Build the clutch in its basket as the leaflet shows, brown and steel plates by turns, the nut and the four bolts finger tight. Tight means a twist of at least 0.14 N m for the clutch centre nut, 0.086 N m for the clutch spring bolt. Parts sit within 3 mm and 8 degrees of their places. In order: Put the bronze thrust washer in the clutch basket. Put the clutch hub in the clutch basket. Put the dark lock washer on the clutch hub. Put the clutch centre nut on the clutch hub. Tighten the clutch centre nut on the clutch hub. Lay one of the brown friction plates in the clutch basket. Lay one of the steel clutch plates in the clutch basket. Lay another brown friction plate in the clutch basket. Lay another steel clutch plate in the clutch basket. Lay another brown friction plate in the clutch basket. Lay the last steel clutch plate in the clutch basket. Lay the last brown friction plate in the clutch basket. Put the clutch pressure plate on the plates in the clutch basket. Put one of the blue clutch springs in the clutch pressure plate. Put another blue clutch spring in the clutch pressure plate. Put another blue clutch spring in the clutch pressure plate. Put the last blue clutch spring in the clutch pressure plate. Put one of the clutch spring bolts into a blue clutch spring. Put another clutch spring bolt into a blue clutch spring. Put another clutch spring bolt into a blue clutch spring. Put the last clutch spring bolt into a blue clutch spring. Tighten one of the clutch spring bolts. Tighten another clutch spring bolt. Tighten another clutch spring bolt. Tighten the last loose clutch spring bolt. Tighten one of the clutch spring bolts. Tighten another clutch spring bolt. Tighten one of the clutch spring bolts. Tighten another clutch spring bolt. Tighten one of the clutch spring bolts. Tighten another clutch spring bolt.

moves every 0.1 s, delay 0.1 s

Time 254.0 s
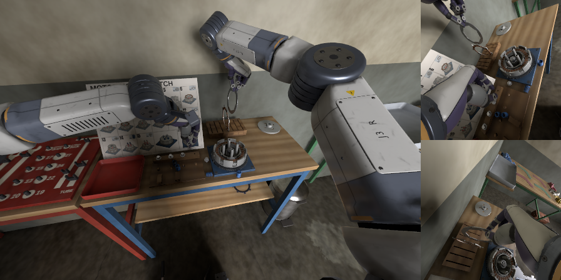C541 R526557398492598519599507508000t515540624i517552625m507544564r490541557l478541552e554525324 L484583343499600501448500414002t515466625i516441625m507456575r490460566l479461560e394542291

R505484474507509520500m500501499r499501499e549484488
R506495472507510524500
R507500471507510525500
R507502470507510526500
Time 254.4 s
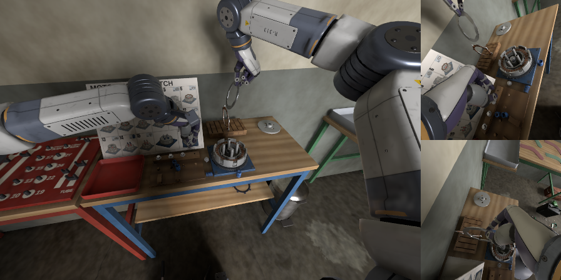C541 R527550388468589532594535497000t515540624i517552625m507545563r490542556l478542551e572518318 L484583343499600501448500414002t515466625i516441625m507456575r490460566l479461560e394542291

R506502470507510526500
R505502471506509526500
R504503471505507527500
R505503471504506528500
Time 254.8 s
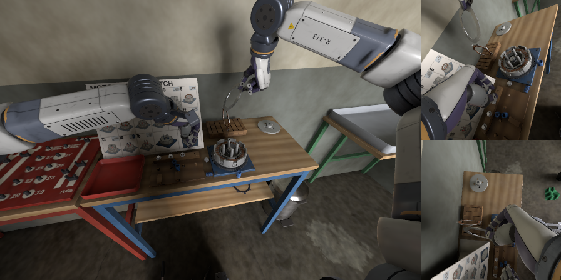C541 R528550376443568546574567491000t515540624i517552625m507545563r490542556l478542551e596523312 L484583343500600501448500414002t515466625i516441625m507456575r490460566l479461560e394542291

R505503471503505528500
R505503471502504528500
R504504471502504529500e540526465
R504506472502503528500
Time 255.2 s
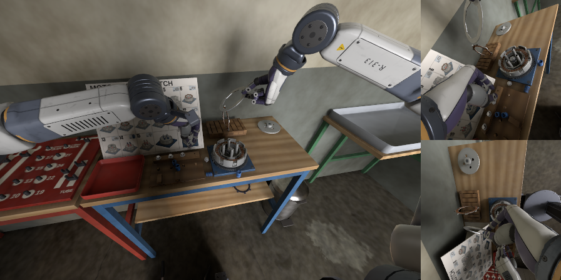C541 R529550364425539553541591490000t515540624i517552625m507545563r490542556l478542551e615534301 L484583343499600501448500414002t515466625i516441625m507456575r490460566l479461560e394542291

R503510474501502527500
R503520477501501523500t503511496r500501500
R502534482500501518500
R502547486500500514500
